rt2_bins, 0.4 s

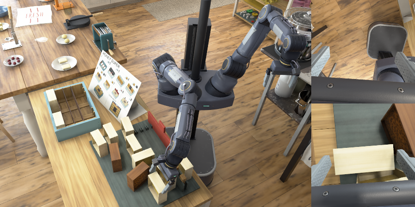R 702 -211 137, 14 -39 -91, -86 -50 8, 110. L 363 331 455, 0 0 -100, 0 -100 0, 110. Base. Camera 1408 -217 1314, -72 -1 -70, -4 100 2

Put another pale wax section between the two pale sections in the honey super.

0 126 126 122 132 121 128 0 128 128 128 128 128 128 0 128 128 128
